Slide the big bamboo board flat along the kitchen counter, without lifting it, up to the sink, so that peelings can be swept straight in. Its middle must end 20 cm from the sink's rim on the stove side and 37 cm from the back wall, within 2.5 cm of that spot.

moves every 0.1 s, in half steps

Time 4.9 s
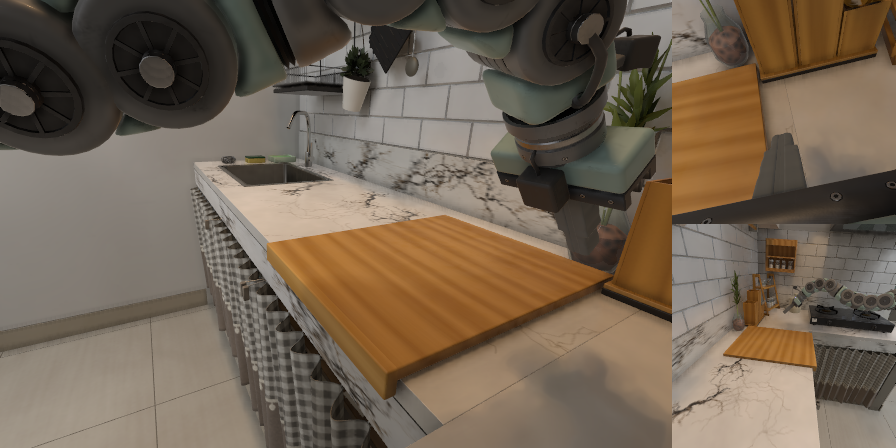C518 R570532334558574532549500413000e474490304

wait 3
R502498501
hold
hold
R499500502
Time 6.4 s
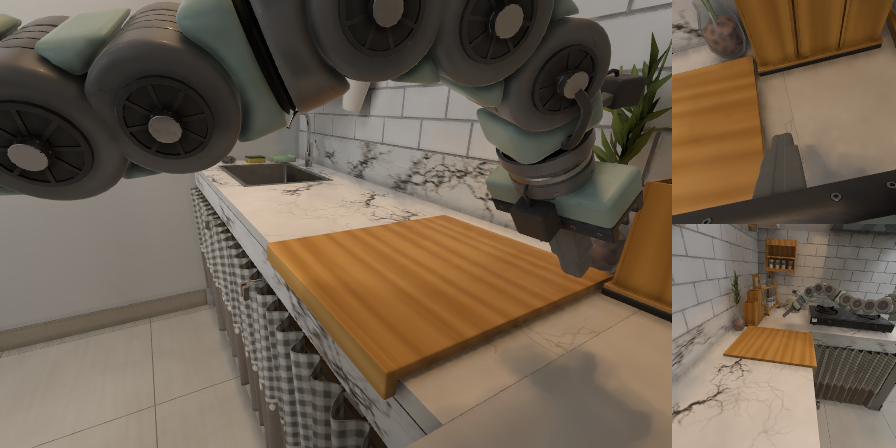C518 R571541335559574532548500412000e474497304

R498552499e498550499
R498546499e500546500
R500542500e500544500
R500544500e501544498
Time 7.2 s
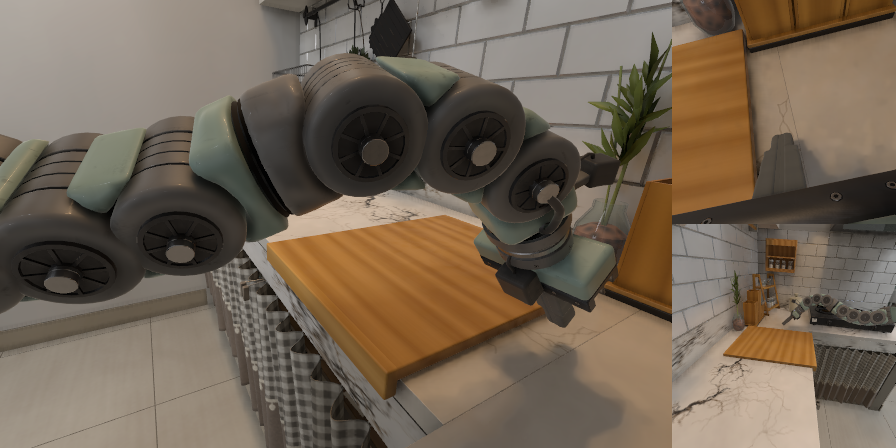C518 R570556335559574532548500413000e474514304

hold
hold
hold
R499510502
R498520505
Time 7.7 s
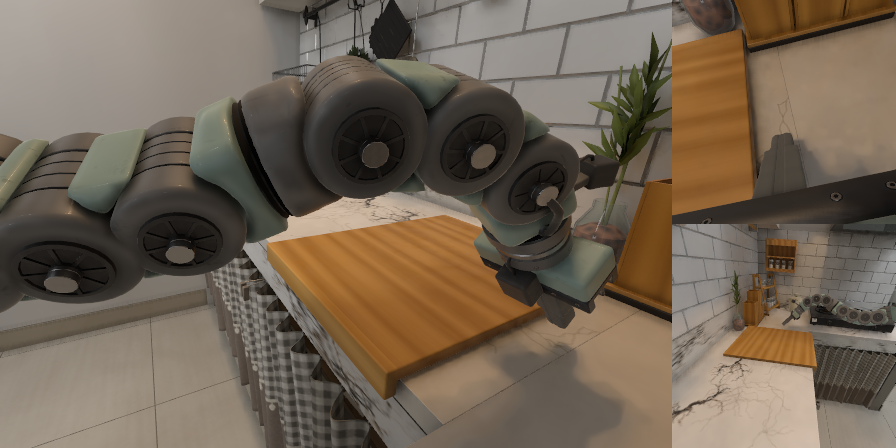C518 R571557335559574532548500413000e474514304

R492526514
R488524523
R483518530
R482512531
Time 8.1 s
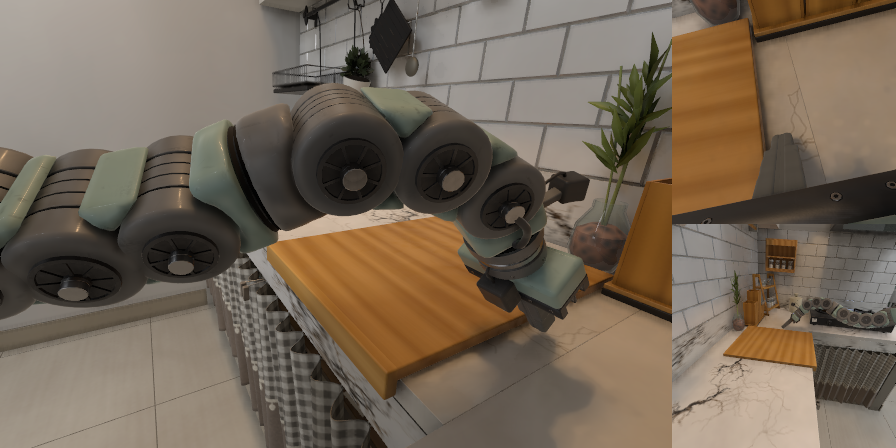C518 R568561340559574532548500413000e471518308

R480506535
R478502541500498500500
R472500553
R461502575
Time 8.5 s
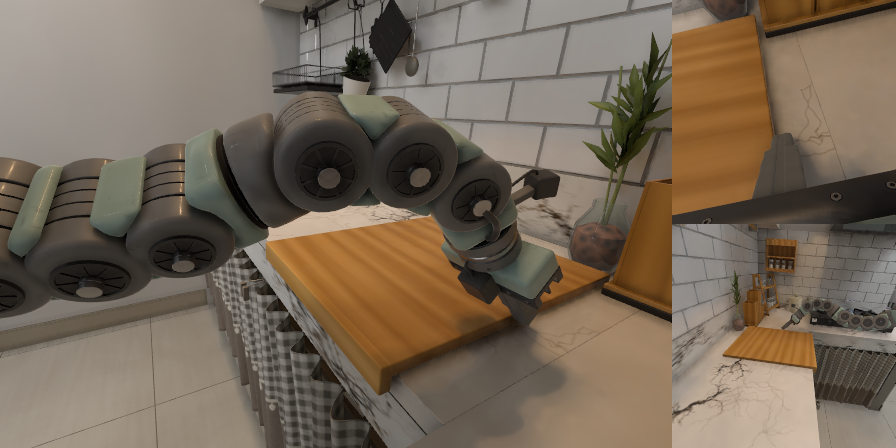C518 R564562344560574531548498412000e467520315

R453502593
R454502596
R456498586
R458498582
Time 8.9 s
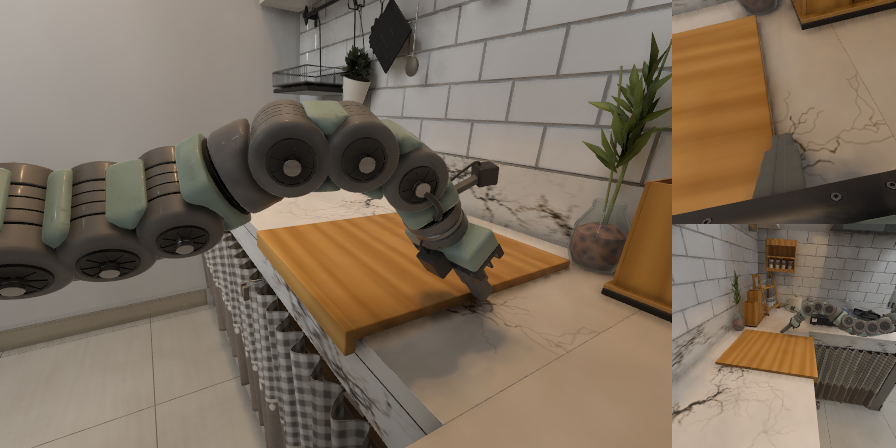C518 R557562358560574531548498412000e460522329

R456500586
R454500589
R452500590
R455498587
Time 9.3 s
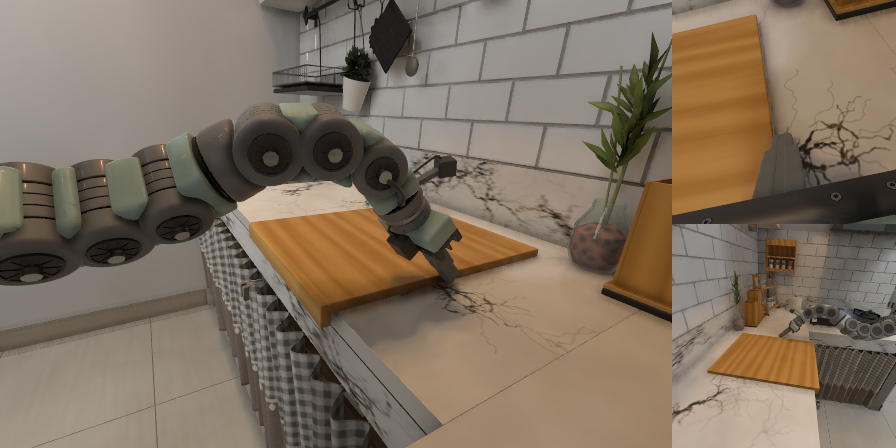C518 R550562371560574531548498412000e453523340

R459498585
R456500586
R453502587
R453498588
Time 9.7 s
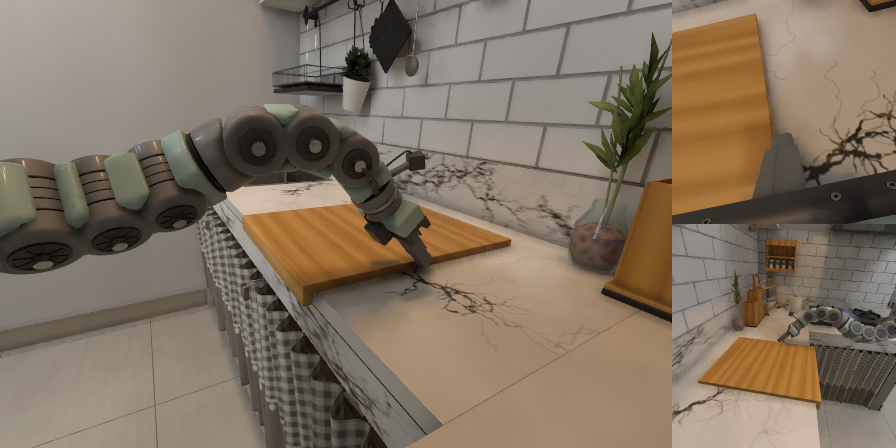C518 R542562386560574530547498412000e447523349

R454496585
R453500587
R455498583
R452498586
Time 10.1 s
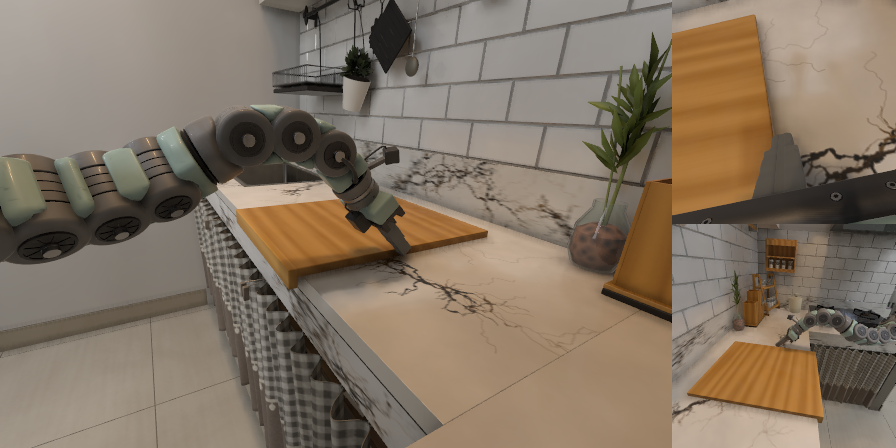C518 R535562399560574530547498412000e441523357

R451498588
R453498588
R453498587
R453496588
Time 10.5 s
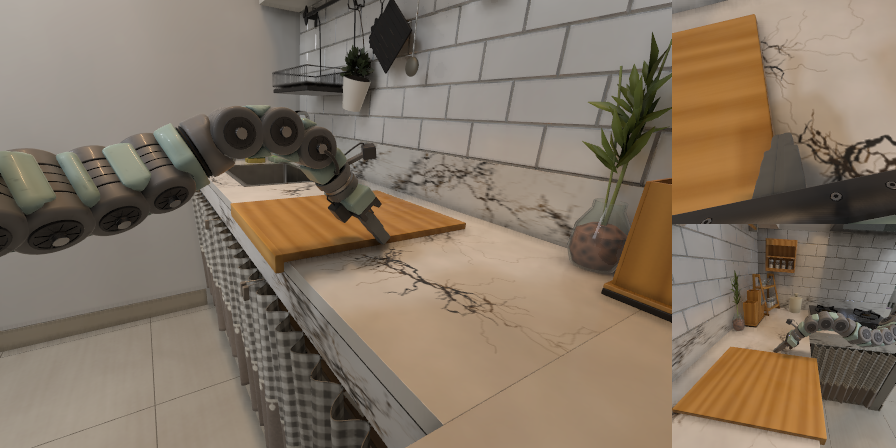C518 R527562413560574531547498412000e437522364

R454496585
R455496583
R453498582
R451500581
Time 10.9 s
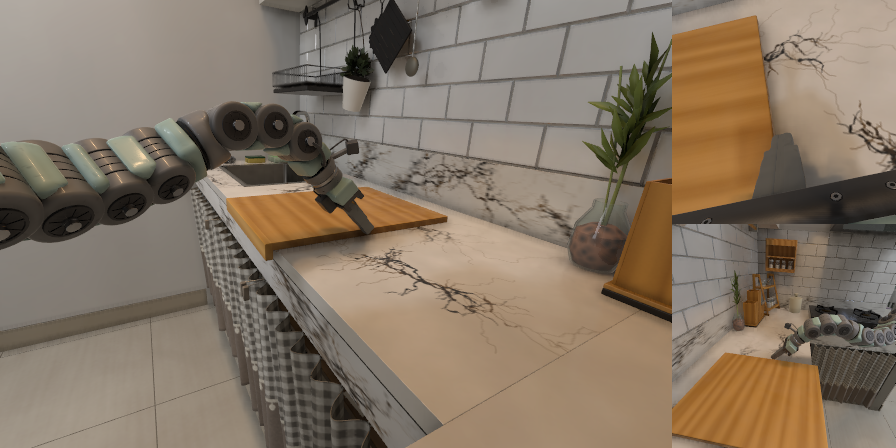C518 R520562426560574531547498412000e434520370

R450500585
R448498589
R449498587
R451500581503496503500
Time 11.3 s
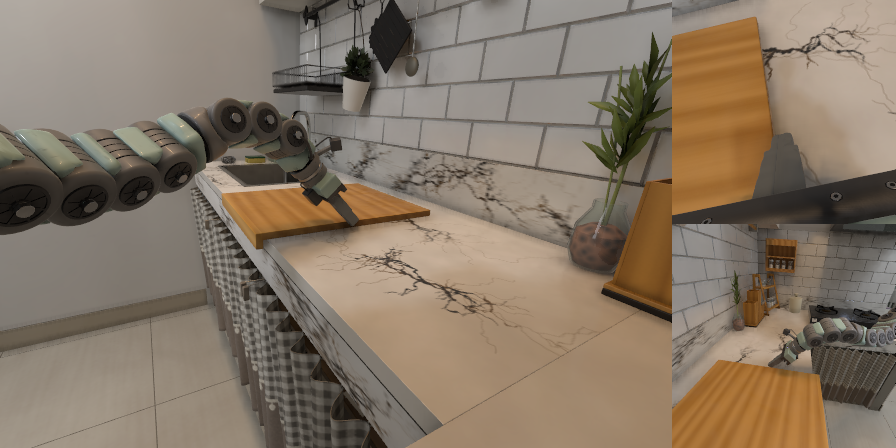C518 R513562440560574530547498412000e432518376

R451500581
R446500588
R444498587
R448496584
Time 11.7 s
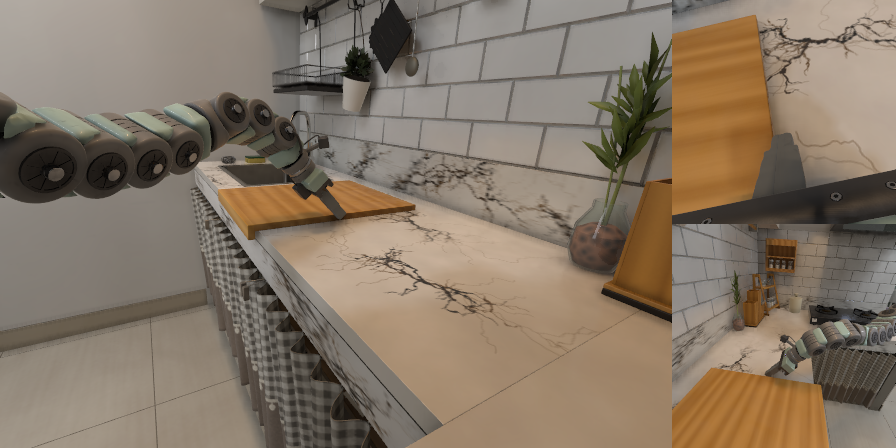C518 R505562454559574530547498412000e432513384

R449496581
R452498579
R454498576
R457498564
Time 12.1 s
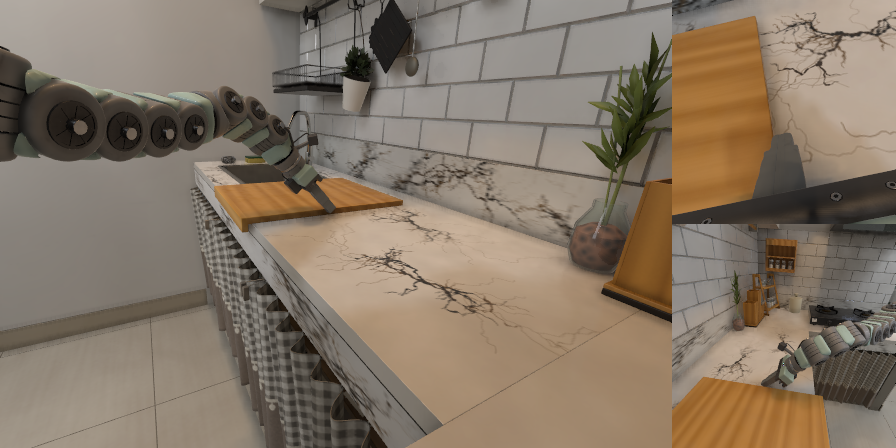C518 R499562465560574530547498412000e431506392

R464498552
R473498541
R477498532
R480498526
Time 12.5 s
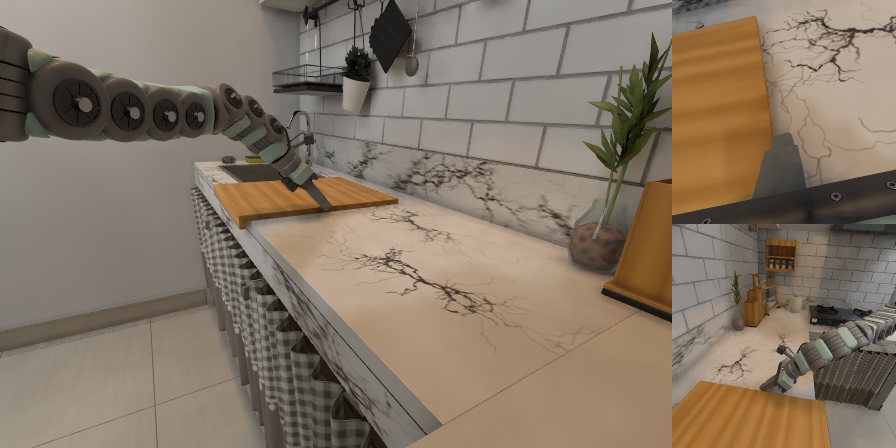C518 R496562470560574530547498412000e430502397

hold
hold
hold
R488498512
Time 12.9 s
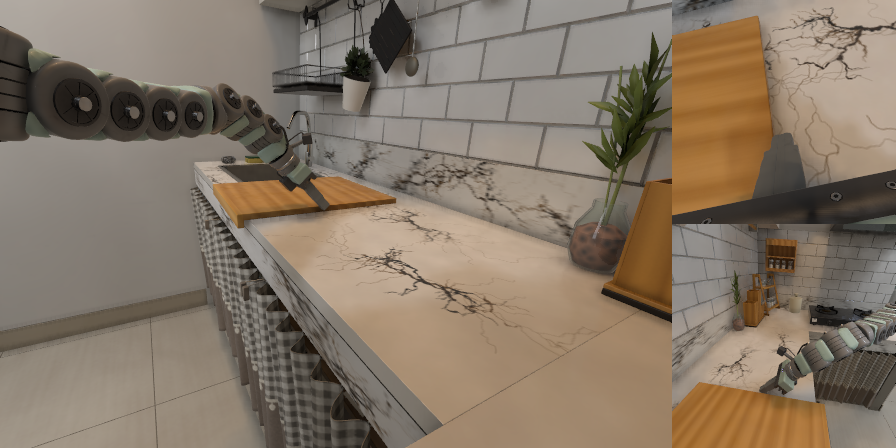C518 R495562471559574532548499412000e429502397

hold
hold
R497488497
R501472483502498501540
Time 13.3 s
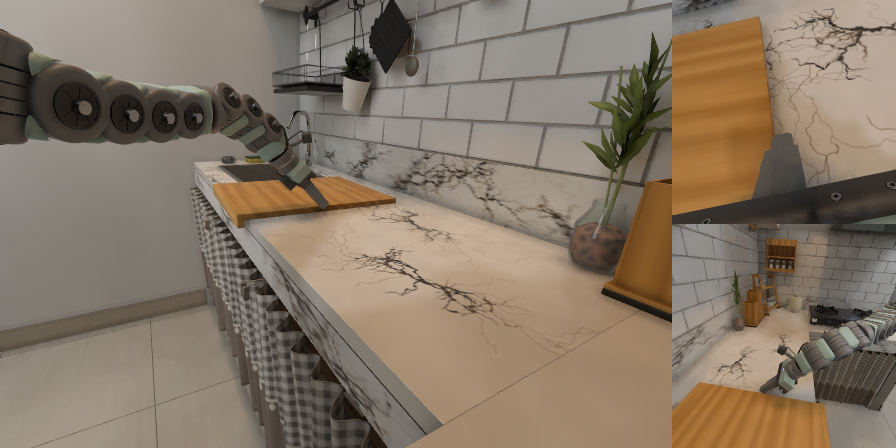C518 R494560471559574532549500413000e429502396

R500450465500500500540e496502463
R494434449500500500540
R476418446500500500540
R456420446499500502540
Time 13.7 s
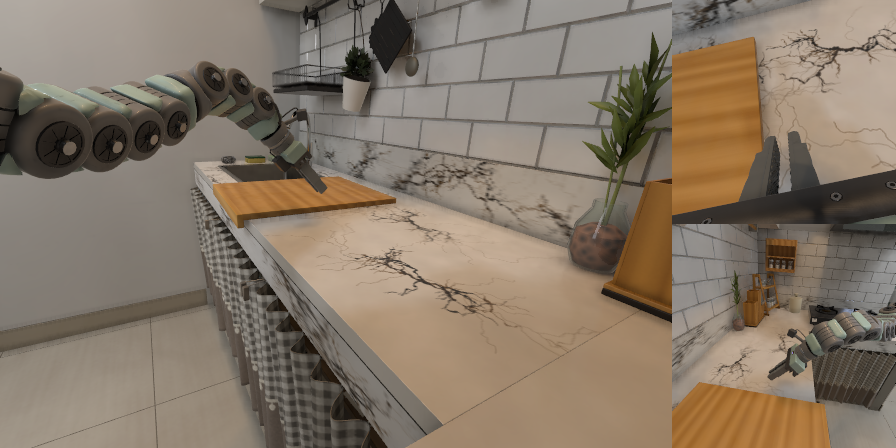C518 R492548462559574533549500413012e425503388

R447428453500500500540e423500490
R448444455500502500540e414508508
R455468463497502501540e426510514
R469478476496502498540e448506514
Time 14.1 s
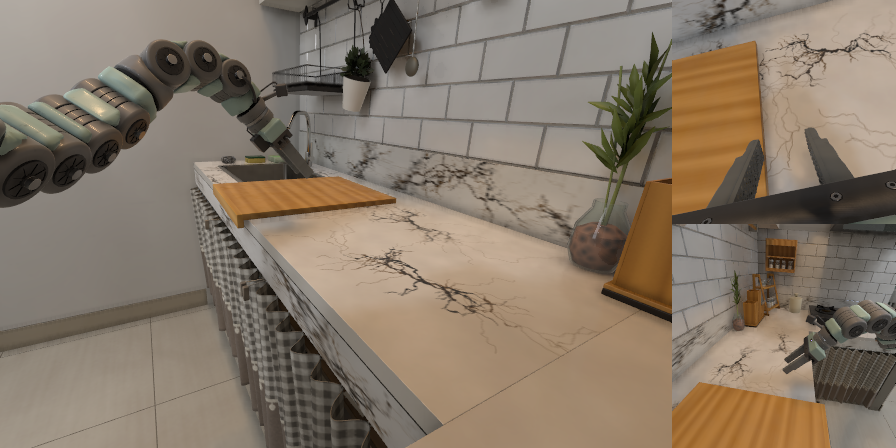C518 R481535452558574534550501413053e409504387

R486492487496502498540e474506510
R493498497498502499540e490502507
R500498500498500499540e500500504
R502498501498500499534
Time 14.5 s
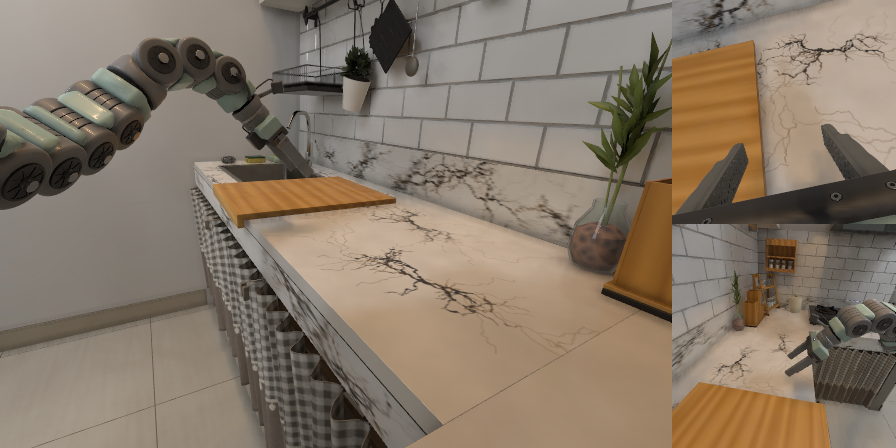C518 R480534451558574533549500413084e406504388

hold
hold
hold
hold
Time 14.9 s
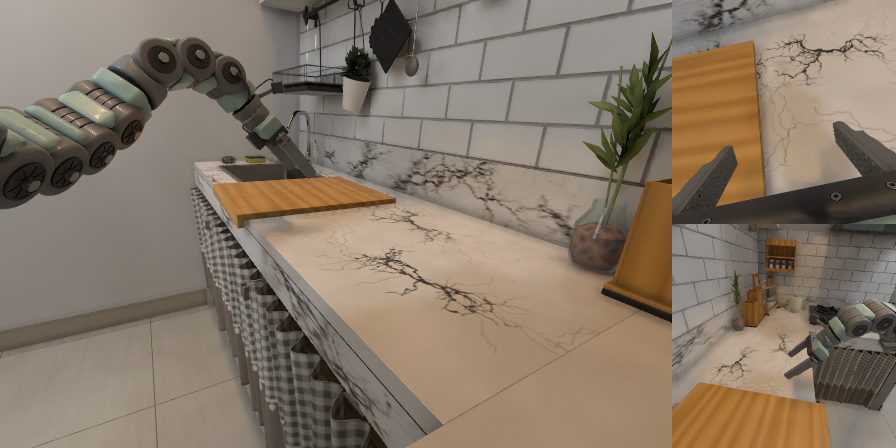C518 R480534451558574533549500413109e406504389

hold
hold
hold
hold
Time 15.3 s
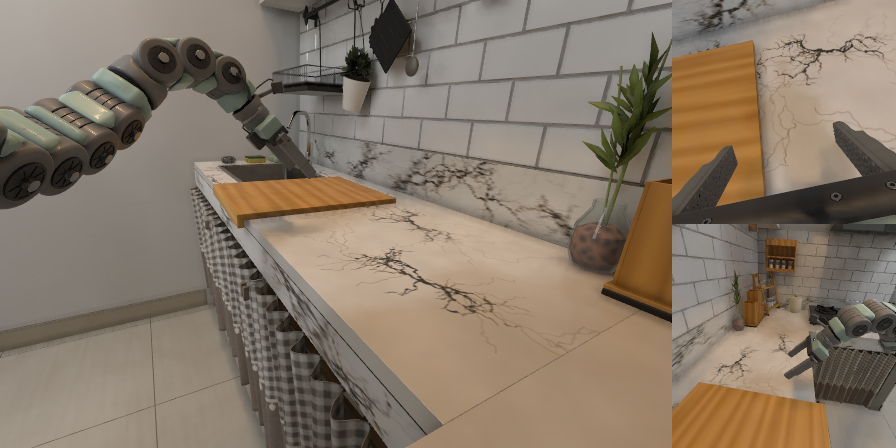C518 R480534451558574533549500413109e406504389

hold
hold
hold
hold
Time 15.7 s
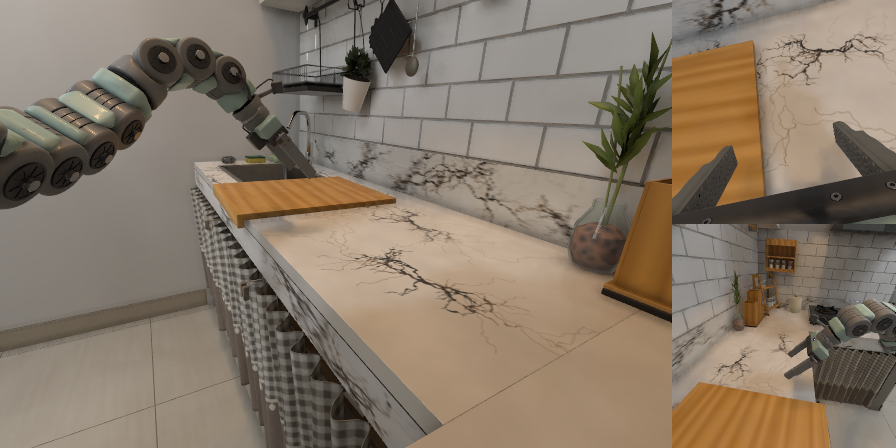C518 R480534451558574533549500413109e406504389

done
